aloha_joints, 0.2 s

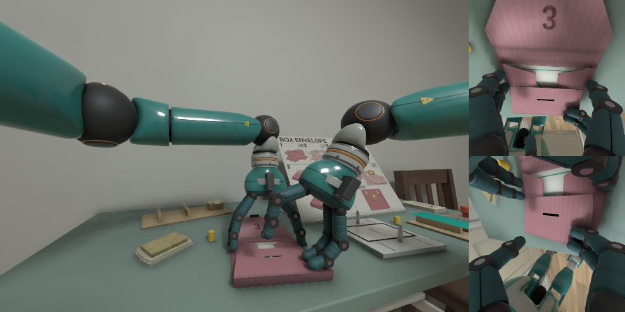R joints 96 62 -71 108 -72 59 -45, 457 -33 50, -13 54 -83, 23 -80 -55, 67, tips 0 -42 142, 12 43 143, -12 40 143. L joints 104 30 -69 69 -88 95 -15, 528 0 21, -20 -3 -98, 24 -97 -2, 126, tips 0 73 145, 12 -72 146, -12 -69 148. Torso joints 393. Base. Head 9 0. Camera 185 14 192, 99 15 0, 15 -99 0
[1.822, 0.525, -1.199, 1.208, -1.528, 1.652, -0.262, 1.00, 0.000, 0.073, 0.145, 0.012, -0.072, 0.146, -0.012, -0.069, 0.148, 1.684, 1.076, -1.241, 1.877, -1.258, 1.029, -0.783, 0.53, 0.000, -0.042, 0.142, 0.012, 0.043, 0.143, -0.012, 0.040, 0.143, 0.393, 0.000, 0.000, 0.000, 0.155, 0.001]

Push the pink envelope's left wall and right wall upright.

[1.826, 0.524, -1.199, 1.202, -1.526, 1.656, -0.265, 0.99, 0.000, 0.072, 0.146, 0.012, -0.072, 0.147, -0.012, -0.071, 0.147, 1.673, 1.071, -1.240, 1.868, -1.257, 1.020, -0.797, 0.59, 0.000, -0.043, 0.142, 0.012, 0.044, 0.143, -0.012, 0.054, 0.144, 0.393, 0.000, 0.000, 0.000, 0.153, 0.002]
